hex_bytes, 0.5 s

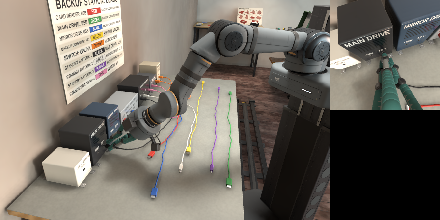R -184 503 720, -71 67 24, -4 -37 93, 13. Base. Camera 552, 1 45 89, 100 -1 0

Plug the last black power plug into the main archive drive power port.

88083B895800800800FFC800800800
